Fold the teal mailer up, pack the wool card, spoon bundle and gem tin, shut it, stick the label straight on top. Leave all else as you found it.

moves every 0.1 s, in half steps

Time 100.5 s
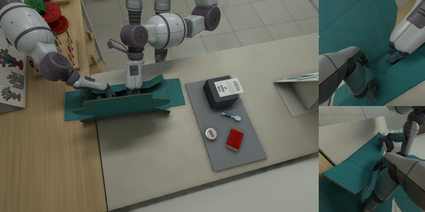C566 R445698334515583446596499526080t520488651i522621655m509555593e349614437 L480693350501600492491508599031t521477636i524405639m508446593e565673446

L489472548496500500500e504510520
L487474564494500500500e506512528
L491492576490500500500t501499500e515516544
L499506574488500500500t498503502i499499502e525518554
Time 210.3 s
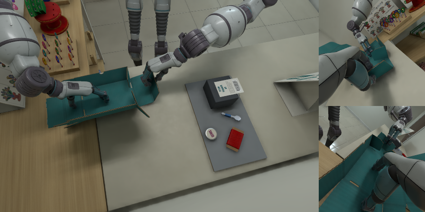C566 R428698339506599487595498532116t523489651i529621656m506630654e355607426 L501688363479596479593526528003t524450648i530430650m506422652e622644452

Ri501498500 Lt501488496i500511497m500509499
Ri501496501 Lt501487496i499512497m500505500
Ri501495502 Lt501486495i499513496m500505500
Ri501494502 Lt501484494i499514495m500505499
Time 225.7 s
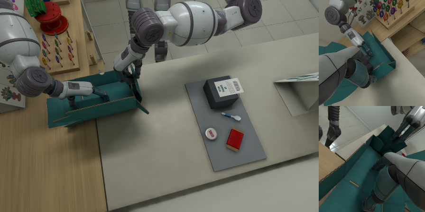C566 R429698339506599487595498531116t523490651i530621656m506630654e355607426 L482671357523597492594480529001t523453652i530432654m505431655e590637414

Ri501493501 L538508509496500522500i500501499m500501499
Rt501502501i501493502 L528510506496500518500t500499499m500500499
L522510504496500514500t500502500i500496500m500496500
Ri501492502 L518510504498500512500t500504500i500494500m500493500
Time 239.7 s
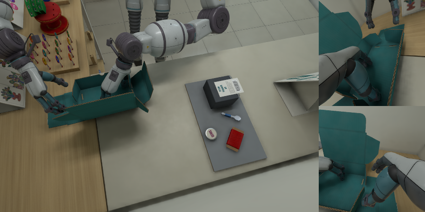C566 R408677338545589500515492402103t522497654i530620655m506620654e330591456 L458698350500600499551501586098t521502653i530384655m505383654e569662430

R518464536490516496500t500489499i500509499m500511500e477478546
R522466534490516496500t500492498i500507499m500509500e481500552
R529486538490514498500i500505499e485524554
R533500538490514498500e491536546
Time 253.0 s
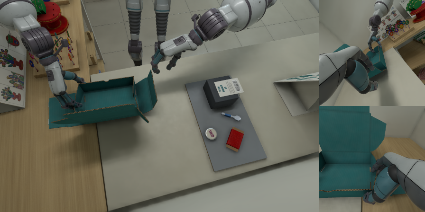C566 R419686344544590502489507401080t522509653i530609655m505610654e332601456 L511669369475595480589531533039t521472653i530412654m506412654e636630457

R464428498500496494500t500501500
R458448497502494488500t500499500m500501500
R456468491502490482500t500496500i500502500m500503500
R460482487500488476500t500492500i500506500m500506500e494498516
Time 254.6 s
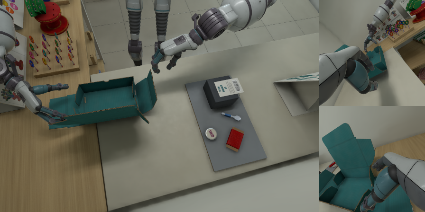C566 R410680330579559520520507402119t521487652i530630654m506630655e342618452 L511669369475595480589531533039t521472653i530412654m506412654e636630457

hold
hold
hold
L498500500
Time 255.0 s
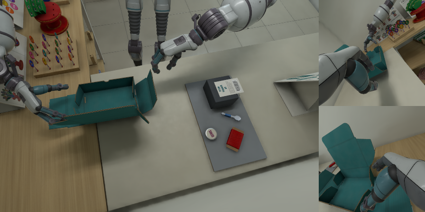C566 R410680330578559520520507402119t521487652i530630654m506630655e342618452 L511669369475595480589531533039t521472653i530412654m506412654e636630457

R498500500
L498500498
hold
hold
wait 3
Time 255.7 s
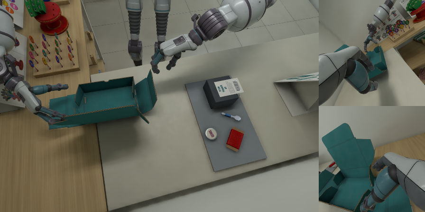C566 R410680330578559520520507402119t521487652i530630654m506630655e342618452 L511669369475595480589531533039t521472653i530412654m506412654e636630457

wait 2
Rt500499500i500501500
Rt500494498i500507497m500504498
Rt499485493i500518490m500513492
Rt499477486i500525483m500523484
Rt499477483i500524481m500523482
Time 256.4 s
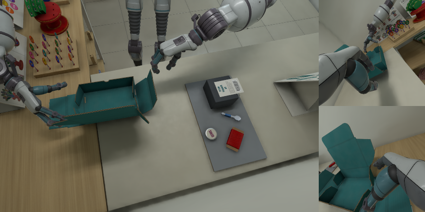C566 R410680330578559520520507402119t521472645i530645647m506642647e342618452 L511669369475595480589531533039t521472653i530412654m506412654e636630457

Rt503484486i500515485m500513488
Rt500492491i500508490m500509491
hold
Rt499499498i500501498m500504497
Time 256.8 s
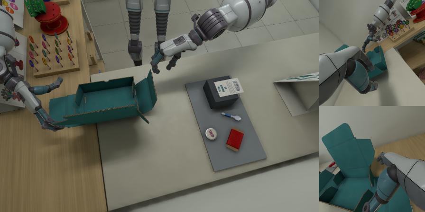C566 R410680330578559520520507402119t521456631i530659631m506659632e342618452 L511669369475595480589531533039t521472653i530412654m506412654e636630457

R506508500
R524534506
R540560511498500500500e516530498
R548572515e520536498
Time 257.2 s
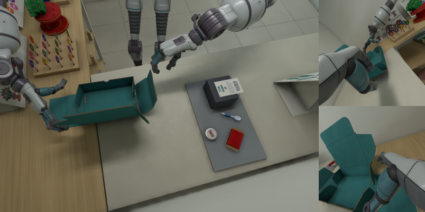C566 R414686331578559520520507402119t521456630i530660630m506660631e344621451 L511669369475595480589531533039t521472653i530412654m506412654e636630457

R546560511e518532498
R540534509e512520500
R534516506e506510500
R530502506498500500500e502502500
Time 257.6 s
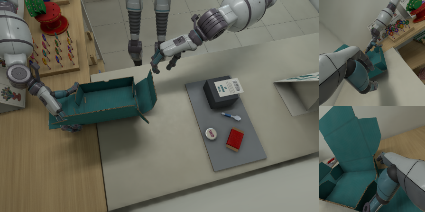C566 R423694333579559520520506402119t521456630i530660630m506660631e347626451 L511669369475595480589531533039t521472653i530412654m506412654e636630457

R530506506
R530506506
R528504504
R516502502
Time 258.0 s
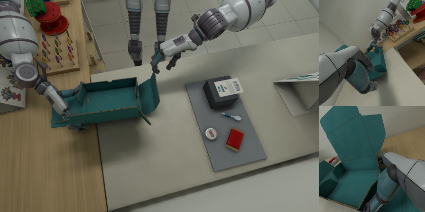C566 R428695334579559519520506402119t521456630i530660630m506660631e347627451 L511669369475595480589531533039t521472653i530412654m506412654e636630457

hold
hold
L518512470498500502500
L535526440494502504500t500501500i500499500m500499500
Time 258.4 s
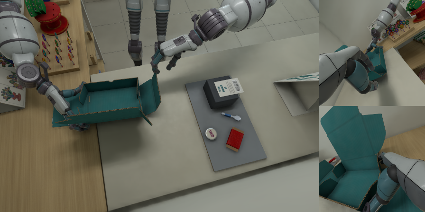C566 R429695334579559519520505402119t521456630i530660630m506660631e347627451 L512670367475594479589531532039t521472653i530412654m506412654e636630457

L533540430486506508500
L519546440478510514500t500502500i500498500m500498500
L509550446472510516500
L503548452472510518500i500497500
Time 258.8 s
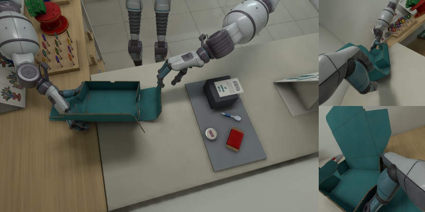C566 R429695334579559519520506402119t521456630i530660630m506660631e347627451 L517678354466589469588542522042t521473653i530412654m506410654e634634458

L480540468482506518500
L460532481492502518500i500497501
L446524489496500518500e452554505
L448524493496498516500e454550507
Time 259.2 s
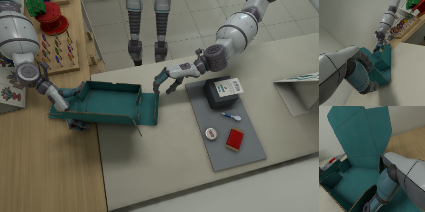C566 R429695334579559519520505402119t521456630i529660630m506660631e347627451 L510684349454580463582555515044t521474653i530409655m506410654e625646460

Ri501499501 L466514496498498510500e468534506
L486508500m500500501e486516504
Li501501500e500502500
hold
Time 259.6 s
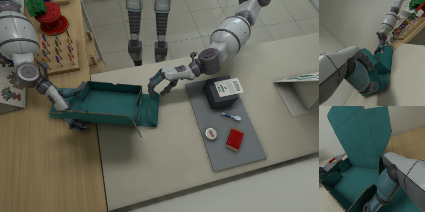C566 R429695334579559519520505402119t521456630i530660631m506660631e347627451 L506686348450578461580558515044t521474653i530408655m506410655e620651460

L500502500500500500500i500502499
hold
Lm500499500
L502498500i500502500
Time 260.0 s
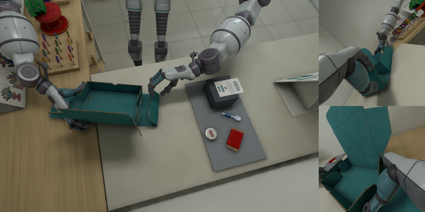C566 R429695334579559519520506402119t521456630i530659631m506660631e347627451 L506686348450578461580559515043t521474653i530409654m506411655e620651460

L516488498
L532474496
L546464493i500502500
R496500500 L552462489m500498500e528472504
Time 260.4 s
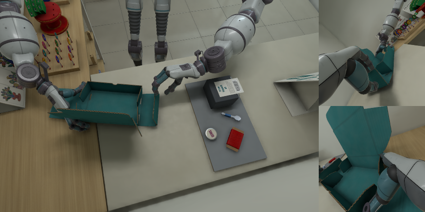C566 R429695334579559519520506402119t521456630i530659631m506660631e347627451 L512681348450578461580558515043t521474653i530410655m506411654e624648462

R472500500i500501500 L560458479i499502500e528470500
R444498499i500501499 L562456471i499500500m500499500e524472496
R416486503 L542472479i500499500m500501500e514482496
R406470509t500502502i500497503m500498502 L516490492e506494498
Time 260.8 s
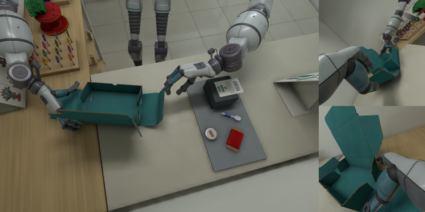C566 R420694334579559519520506402119t521456630i530660630m506660631e345626453 L523673344450578461580559515043t521474653i529411655m506409654e629643461

R418460513494494502500t500506504i500494506m500495505
R444466517488486506500t500508509i500490509m500492508
R474470518482478510500t500511510i500489510m500490510
R492472516480472512500t500512509i500489509m500489509
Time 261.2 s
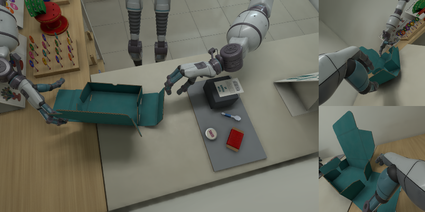C566 R406687337575563521528499404119t521464638i530651639m506653639e341622457 L523673344450578461580558515043t521474653i530410655m506410654e629643461

R502476518478470512500t501511507i500489509m500488509e496488494
R502476518478470512500i500489508m500488508e496486496
R502476518476470512500t500504502i500488507m500489507e496486498
R502474518476470512500t500502501i500488506m500489506
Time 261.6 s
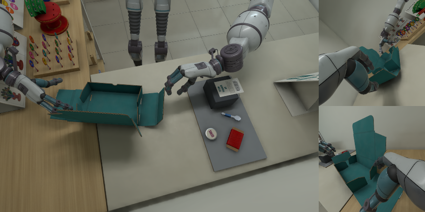C566 R406683341564573524548487413119t522475646i530637650m506638650e340619456 L523673344450578461580559515043t521474653i530410655m506410654e629643461

R504474514476472512500t500502501i500489505m500489505
R508474508478472512500t500504503i500489503m500489503
R514476500478470514500t500507504i500489501m500489501
R518478490478470514500t500510505i500491500m500489500
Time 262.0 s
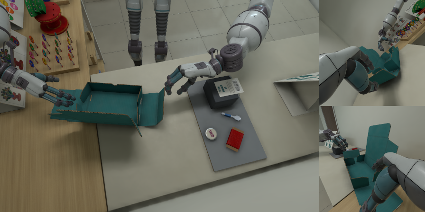C566 R407678343552582523566478428119t522480649i530622655m506624655e340617455 L523673344450578461580558515043t521474653i530410655m506410654e629643461

R518482484476470512500t500511505i500492500m500489500
R518488480476470512500t500511503i500491500m500489500
R520492478478470512500t500510502i500490500m500489500
R520492476478472514500t500510501i500489500m500489500
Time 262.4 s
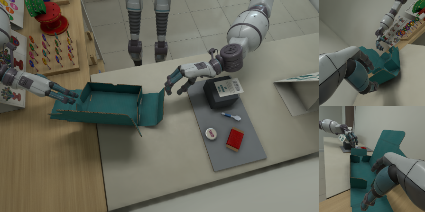C566 R410675339541589518581473448098t522492654i530610655m506610655e344618448 L523673344450578461580558515043t521474653i530410655m506410654e629643461

R520494478476472514500t500509500i500489500m500489500
R518494478476472514500t500507499i500489500m500489500e518492464
R518496478476470512500t500508499i500495500m500495500e518492464
R516494476476470512500t500509500i500495500m500495500
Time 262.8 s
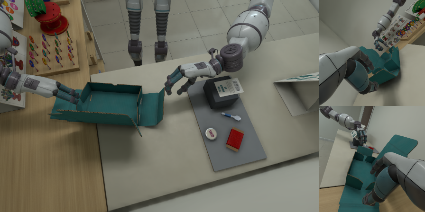C566 R414674334530595509592474470074t522504654i530598655m506597655e348617441 L523673344450578461580558515043t521474653i530410655m506410654e629643461

R518498478478470514500t500511500i500496500
R518494478476472514500t500511500
R518494478476472514500t500511500
R516498480476472514500t500502500i500497500m500498500
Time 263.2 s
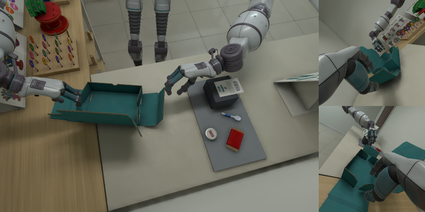C566 R417674329521598497598479494058t522517653i530594655m506595655e352617435 L523673344450578461580558515043t521474653i530410655m506410654e629643461

R516496478476472514500t500509499i500492499m500495499
R518496478476472512500t500501500i500501500m499500500
R518496478478470512500t500502500i500501500m500501500
R514498482478472512500t499500500i500505500
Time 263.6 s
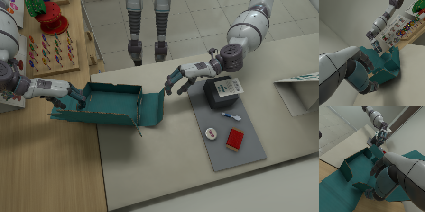C566 R420673325515598484598488517052t522521653i530592655m506593654e356616430 L523673344450578461580558515043t521474653i530410655m506410654e629643461

R510498488486482508500t500501500i500502500m500501500
R504498496
R500500500500500502500
hold
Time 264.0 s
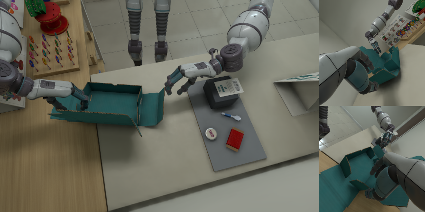C566 R422673323513597479596493526052t521522653i530594654m506594654e358615428 L523673344450578461580558515043t521474653i530410655m506410654e629643461

hold
R496528504498498500500t500502500i500498500m500498500e498504506 L488496486504510490500t500499500i500502500m500502500
R492552510494496498500t500505500i500495500m500495500e498514512 L478492472510522480500t500500501i500501500m500501500
R492560510t500505500 L473486460512526474500t500494499i500504499m500502499
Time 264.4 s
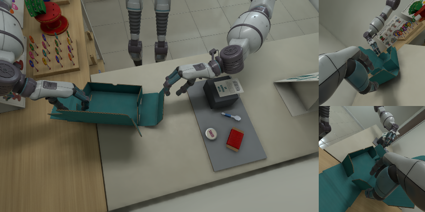C566 R421678324513597478596493527049t522523653i530592654m506592654e357617429 L521673342453582467584553511041t521473653i530412655m506411654e627640454

R496544506t500505500i500495500m500495500 L471490462514526474500t500499500i500501500m500501500
R500534506t500504500i500495500m500495500 L472488464514526472500t500498500
R502528506t500504500i500495500m500495500 L474490468512524474500t501493499i500504500m500502500
R502518506t500504500i500495500m500495500 L478500474508518480500t500500501i500501500m500501500
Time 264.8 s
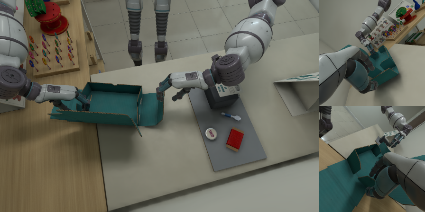C566 R421686325514596477596493527037t522529653i530586655m506586654e358620431 L516671334464592483593537499036t521470653i530413654m506413654e619633434

Rt500504500i500495500m500495500 L480518486506512486500t500498500i500503500m500504500
Rt500504500i500495500m500495500 L482532494504506492500t499498500i500504500m500504500
Rt499505500i500495500m500495500 L484538498t500496500m500504500
R500498500t499505500i500495500m500495500 L486544502t500496500i500502500m500501500e488514500
